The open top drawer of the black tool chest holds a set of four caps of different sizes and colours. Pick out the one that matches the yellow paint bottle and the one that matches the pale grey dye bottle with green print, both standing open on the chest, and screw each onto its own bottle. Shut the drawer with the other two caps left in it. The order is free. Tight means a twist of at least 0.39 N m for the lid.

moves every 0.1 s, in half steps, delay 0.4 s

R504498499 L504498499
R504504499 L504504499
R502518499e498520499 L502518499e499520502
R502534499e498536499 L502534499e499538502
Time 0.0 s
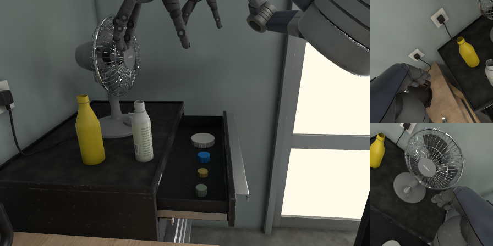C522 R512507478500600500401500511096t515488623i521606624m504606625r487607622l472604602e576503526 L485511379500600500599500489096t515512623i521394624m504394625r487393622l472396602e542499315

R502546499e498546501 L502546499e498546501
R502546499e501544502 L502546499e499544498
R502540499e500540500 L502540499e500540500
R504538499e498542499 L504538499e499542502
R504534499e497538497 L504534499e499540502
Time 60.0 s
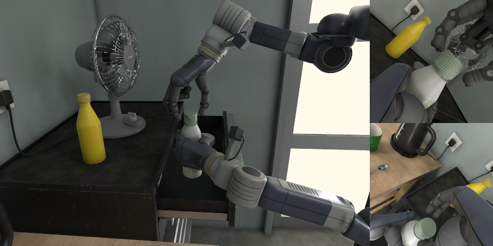C522 R500554400501600501409501459047t515515624i523577625m506578625r490540566l478539560e546511487 L501573413502498600600508498000t518453614i521444618m505466597r489456608l462409609e599606351

hold
R504502501t500505500i500495500m500496500
R504504499
R504502499i500495500m500496500
R506502498t500504500i500495500m500496500
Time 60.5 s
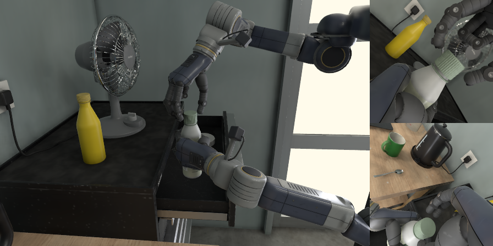C522 R500553400500600500415500447047t515515624i523577625m506578625r490540566l478539560e546514489 L501573413502498600600508498000t518453614i521444618m505466597r489456608l462409609e599606351

Ri500495500m500496500
Rt500503500i500495500m500496500
R502500499t500503500i500495500m500496500
R502500499500504500500t500503500i500495500m500496500
R502500501500526500500t500499500i500495500m500496500e500480485
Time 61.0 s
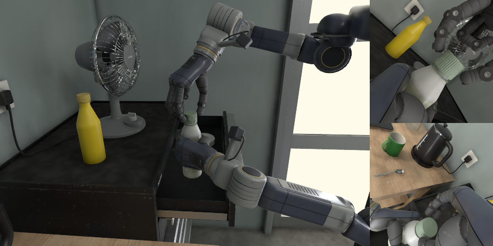C522 R501554399500600500415500447035t515521624i523570625m506572625r490540566l478539560e546514488 L501573413502498600600508498000t518453614i521444618m505465597r489456608l462409609e599606351

R502498501500548500500i500500499m500496500
R502498499502556499500t501506499i500497499m500498499
R502500499502554501500t502521495i499492497m499493497r500501498l501500498e496474455
R502498499501534502500t503525493i498488496m499490495r500500497
Rm499489496r500500497l501501497
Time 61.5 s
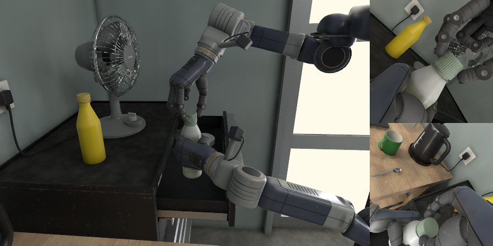C522 R501555399501600500409500459028t514522624i524564626m506567625r490540566l478539560e546510485 L501574413502498600600508498000t518453614i521444618m505466597r489456608l462409609e599606351

R503498503500502500500t504523493i498488496m500487495r500500497
Rt505526492i498487496m500485495r500500497l501500498
R502498501500502500500t506531489i498484495m500483493r500500497l500500498
R502498501500510500500r500500497l500500498
R503498503500518500500l500500498
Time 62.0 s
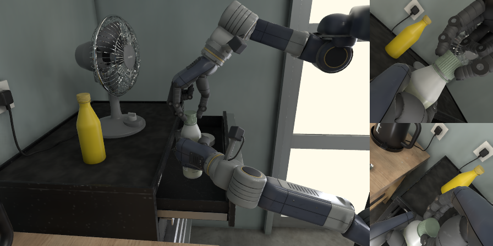C522 R501555399500600500401500490024t513526624i523562625m506567625r490540563l479540557e545507479 L501573413503498600600508498000t518453614i521444618m505466597r489456608l462409609e599606350

R501498504500522500500i497486494r500501497l500501498
R501500504500522500500
Rt508532488l500501498
hold
R503498503500502500500t511532488i496488495r500501499l500501499
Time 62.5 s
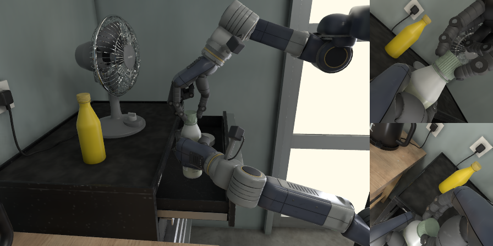C522 R501555399500600500400500501022t512526624i525560625m508566625r490540559l479540553e545506477 L502573413503498600600509498000t518453614i521444618m505466597r489456608l462409609e599606350

hold
R502498501500504500500
R503498503502510501500t512532488r499501499
R502498506502518501500e502488485
R502498506500524500500 Lt503479487
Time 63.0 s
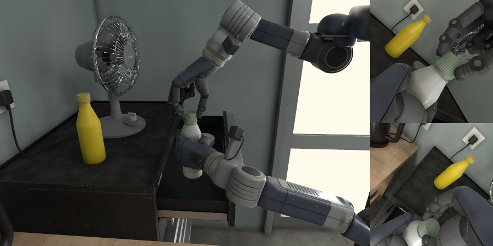C522 R501555400501600500400501507022t511526624i524560624m508566625r490542557l478542551e544506475 L502573413503499600600509497000t518453614i521444618m505466597r489456608l462409609e599606350

R502500506500524500500t514532488m497482492r500501500 Lt502479487
R503500503500516500500 Ll498499499
Rt516532487 Lt500478487i499511494
Ll497498499
Rt517532487 Lt499478487l498497499
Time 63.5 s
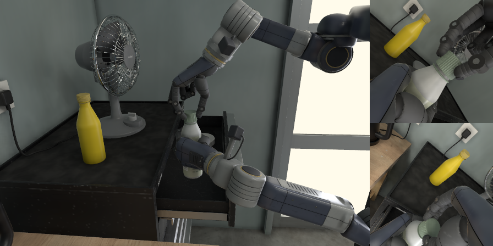C522 R500555400500600500402500521022t509526623i523559624m508567625r490542556l478542551e544504471 L502573414504499600600509496000t519453614i521444618m505466597r489456608l462409609e598606350

R504498505500504500500 Lt499478486
R502498508500512500500 Lt502479486
R505500509502520499500t505527489i498486495m499478490 Ll499500500
R508500506502514499500t493510496m500486494
Rt493510497m501487495 Lt501478487
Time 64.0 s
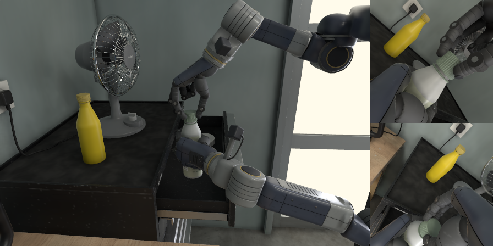C522 R500555400500600499403500524015t519532622i522557623m506567625r490543556l478542551e544504471 L502574414504499600600509496000t518453614i521444617m505466597r489456608l460407608e598606350

Rt493511496i499488496m501487495 Lt500478487
Rt493512495i499487495m500486494
Rt496510496m499486494
R509492502t494501500i500494497m499494497r500499502l500499501
R509486502t491482506i501510501m499508500r500498506l501498503
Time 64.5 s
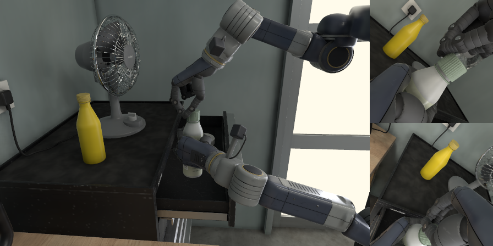C522 R500554400500600500405500533000t526549617i522555624m507559624r490543556l478542551e544504469 L502573414502500600599511498000t518454613i521445617m505466596r489456608l459407607e599606351

R509482502499496498500t489470506i501517501m499515501l500499505
R507480504499490498500t488466506i501515501m500516501r500499507l500499504
R507488504502474499500t487466503i500514500m500513501
R504492501500458500500t491480500i500508500m500506500r500499503l500500502e496522538 Lt503479487l499500500
R504496501500448500500t498497500e497530547 Lt502479487l498500500
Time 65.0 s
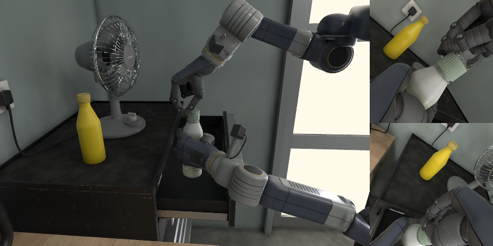C522 R500552400500600500405500532001t526546619i523560625m507563624r490541560l478540553e544503469 L502573414502500600599511498000t518454613i521445617m505466596r489456608l459407607e600606351

R502498501500444500500t502505500r500500501l501500502 Lt501479487
R502500501498444501500t503507500 Lt500479487i499511494l498500500
R504502499498448501500t502504500
R504506499500460500500l500499501 Lt499478487
R502508501500474500500
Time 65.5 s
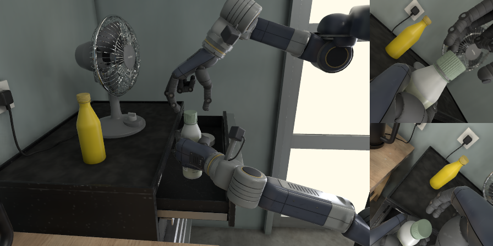C522 R501550401500600501400500498053t512510624i524577625m507578625r490540566l478540558e545508479 L501573413502498600600509498000t519453613i521445617m505466596r489456608l457407607e599606351

R502510501500488500500e501508512
R502512499
R504512499
R504510499
R502504501
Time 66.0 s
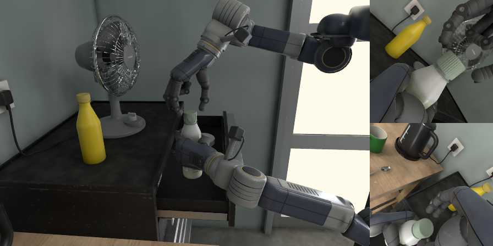C522 R500552401500600501408500462047t515515624i524577625m507578625r490540566l478539559e545513486 L501573413502498600600508498000t518453613i520444617m505466596r489456608l456407607e599605351

hold
hold
hold
Rt500505500i500495500m500495500
hold
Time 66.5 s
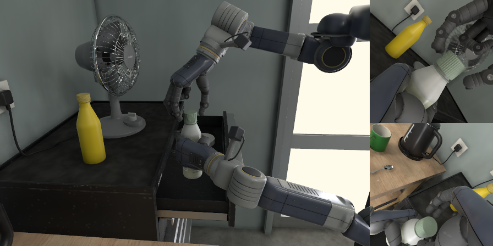C522 R501554401500600501408501461047t515515624i524577625m507578625r490540566l478539559e545514487 L501573413502498600600508498000t518453613i520444617m505466596r489456608l456407607e599605351

Ri500495500m500495500
Rt500504500i500495500m500495500
Ri500495500m500495500
Rt500504500i500495500m500495500
Rt500504500i500495500m500495500
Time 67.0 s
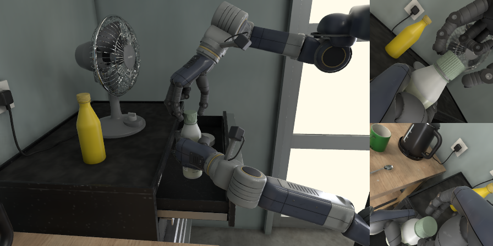C522 R501554401500600501408501461039t515519624i524573625m507573625r490540566l478539559e545514487 L501573413502498600600508498000t518453613i520444617m505466596r489456608l456407607e599605351

Rt500504500i500495500m500495500
Rt500499500i500500499m500498500
Rt501512497i499494498m499495498r500500499l501500499
R502500501t502525492i498489496m499490495r500500497l501500497
R502500501500502500500t503534488i498484495m499485493
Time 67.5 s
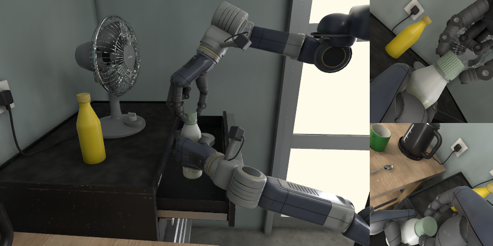C522 R501554401500600501408501461028t515523624i524566626m507566626r490540566l478539559e545514487 L502573413502498600600508498000t518453613i520444617m505466596r489456608l456407607e599605351

R502498501500512500500t503532488i498484495r500500497l501500497
R502498499500526500500i498483495m500485494r500500497l501501498
R502498499500542500500r500500497l501501498
R502498501500550500500t506532488r500500497l500500498e495478462
R502498501501544502500
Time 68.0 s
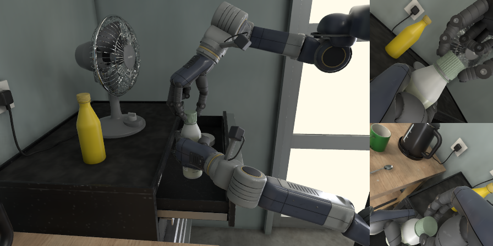C522 R501554401500600501406501465024t515526624i524565625m506565625r490540563l479539556e545514486 L501573413502498600600508498000t518453613i520444617m505466596r489456608l456407607e599605351

R502498501501534502500t511532488i497486495m498483492r500501497l500500498
R503500503500520500500
R501500504t516532488m498482492r500501498
Rt517532488i496487495r500501498l500501499
hold
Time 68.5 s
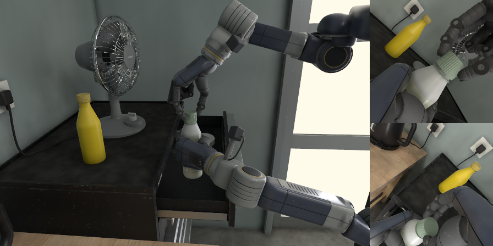C522 R501554400500600500400500502023t507527623i525562625m507566625r490540559l479539553e544510477 L502573413503498600600508497000t518453613i520444617m505466596r489456608l456407607e599605350

R502498501500504500500t519532488r499501499l500501499
R503498503502512499500
R503498503502520499500t520533487i497486495r499501499l500501499
R503498503500524500500e500490479
R502498501500524500500t521533486i497484494r500501499
